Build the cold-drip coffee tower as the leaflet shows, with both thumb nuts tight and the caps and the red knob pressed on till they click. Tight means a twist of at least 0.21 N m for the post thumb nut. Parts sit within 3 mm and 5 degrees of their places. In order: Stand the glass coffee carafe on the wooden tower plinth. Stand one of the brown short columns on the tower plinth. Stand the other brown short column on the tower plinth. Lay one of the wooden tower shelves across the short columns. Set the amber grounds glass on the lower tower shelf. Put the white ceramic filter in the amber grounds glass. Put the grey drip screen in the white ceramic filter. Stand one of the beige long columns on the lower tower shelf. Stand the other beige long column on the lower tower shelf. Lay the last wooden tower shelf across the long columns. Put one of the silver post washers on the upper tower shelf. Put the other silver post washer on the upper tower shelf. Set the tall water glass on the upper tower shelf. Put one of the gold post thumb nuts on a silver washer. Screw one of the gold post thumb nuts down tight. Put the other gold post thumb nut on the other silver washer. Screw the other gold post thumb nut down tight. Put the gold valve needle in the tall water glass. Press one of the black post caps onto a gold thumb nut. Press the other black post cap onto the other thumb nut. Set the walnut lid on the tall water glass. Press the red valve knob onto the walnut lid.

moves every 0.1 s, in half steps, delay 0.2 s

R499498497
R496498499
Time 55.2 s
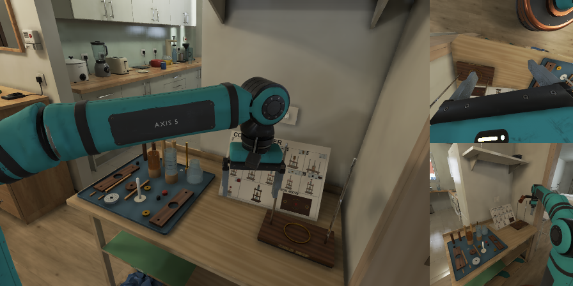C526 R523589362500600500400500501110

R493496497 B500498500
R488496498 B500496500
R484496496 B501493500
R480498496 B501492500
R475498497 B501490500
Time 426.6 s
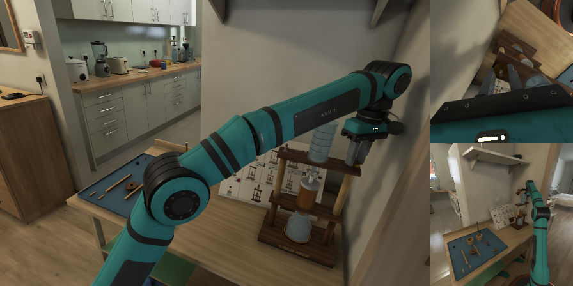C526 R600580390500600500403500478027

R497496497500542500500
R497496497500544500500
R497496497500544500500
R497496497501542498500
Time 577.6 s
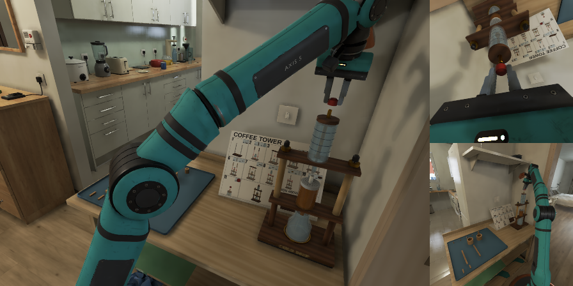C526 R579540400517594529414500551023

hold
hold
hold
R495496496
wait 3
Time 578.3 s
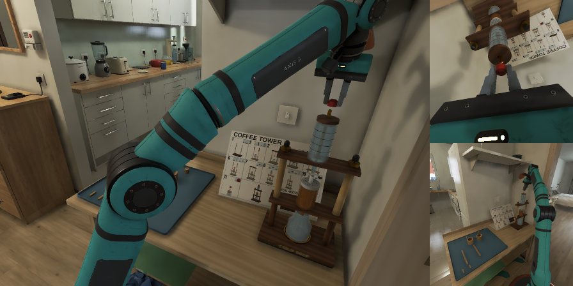C526 R579540400517594529414500551023

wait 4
R496500499
R496504499
R496506499
R499508497
R499508497
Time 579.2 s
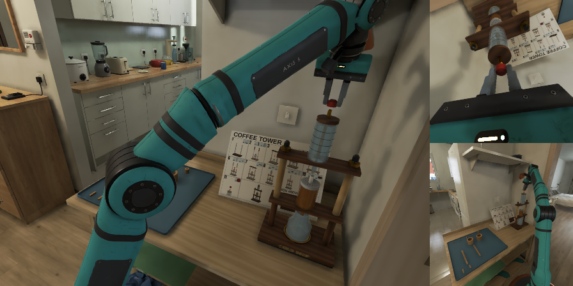C526 R579541400517594529414500551023

R499510497
R496508499
R496508499
R497506497
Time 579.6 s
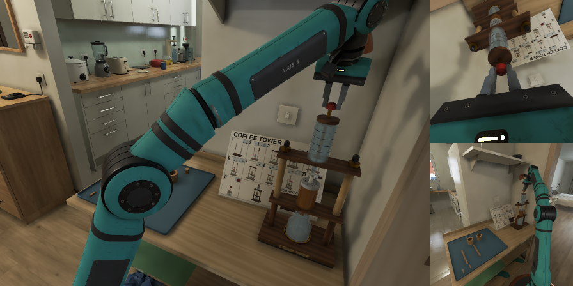C526 R579543401517594529414500551023

hold
R497500497
hold
hold
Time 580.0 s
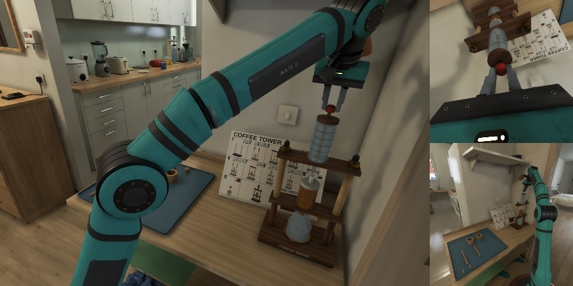C526 R579544400517594529414500551023

hold
R499504497
R499512497
R499516497
R499520497
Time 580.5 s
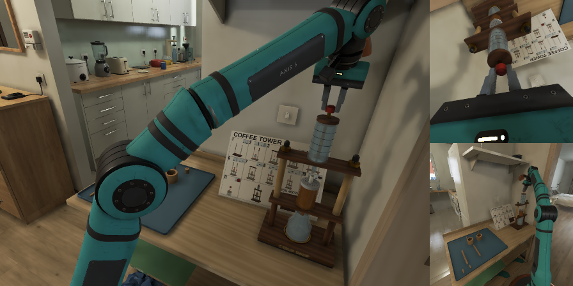C526 R579545401517594529414500551023

R500524500
R502524501
R502522501
hold
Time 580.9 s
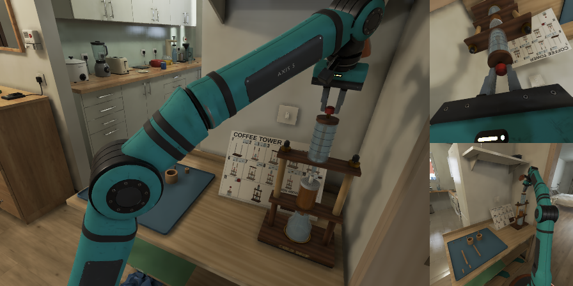C526 R578545400518594530414500551024

R502510501
R502502501
R502498501
R499496497
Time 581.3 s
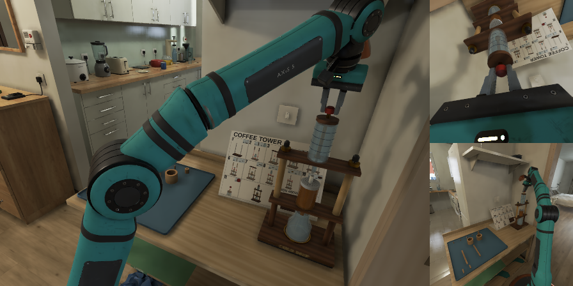C526 R579546400518594530414500551023

R497496497
hold
hold
R497496497501500498514
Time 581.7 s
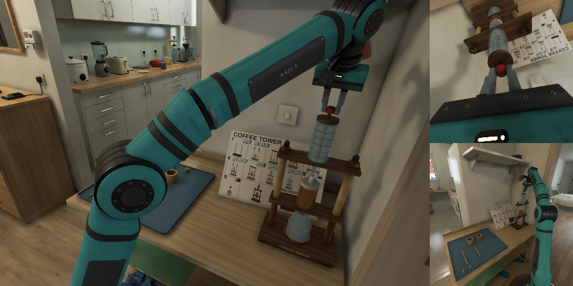C526 R579546401517594529414500551023

hold
hold
R496496499
hold
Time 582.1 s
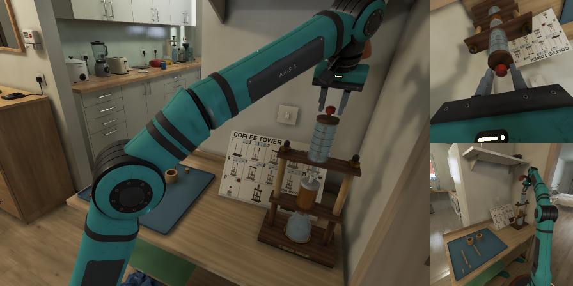C526 R579546400518594530414500551037

hold
R492482488
R483468478500500500505
R463454464
R441450458500500500529
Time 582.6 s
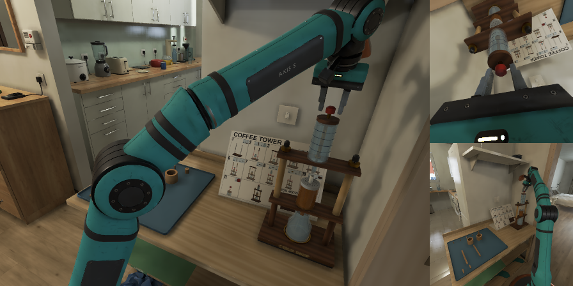C526 R578544399518594529414500551041

R413450453
R394454452
R391460455
R401466462
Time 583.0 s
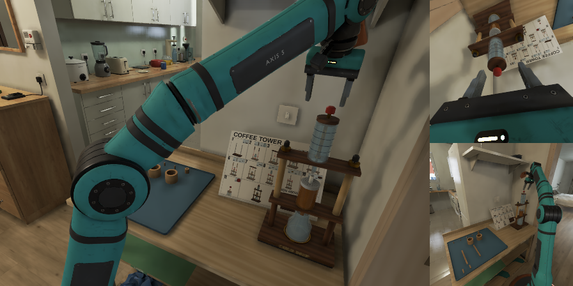C526 R565536392518594529414500551070

R425474471
R450482480
R473490487
hold
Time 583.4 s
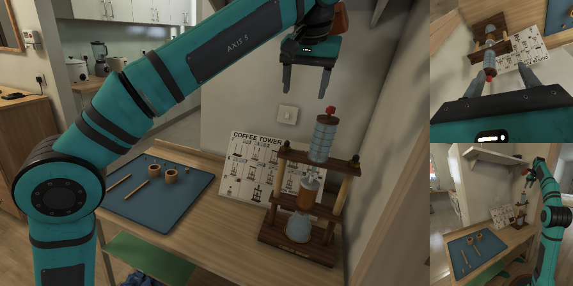C526 R551531387518594529414500551070

R495498496
hold
hold
hold
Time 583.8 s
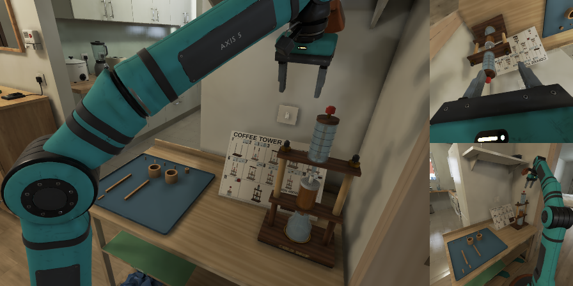C526 R550531386518594529414500551070

hold
hold
hold
hold
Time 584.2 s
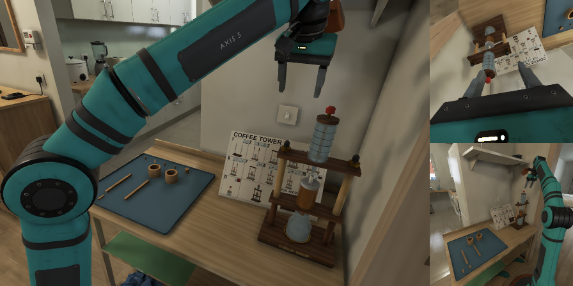C526 R550531386518594529414500551070

hold
hold
hold
hold
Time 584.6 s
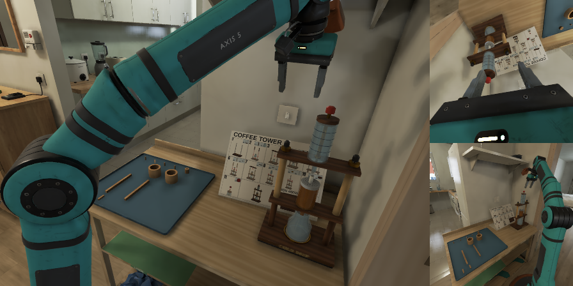C526 R550531386518594529414500551070

done
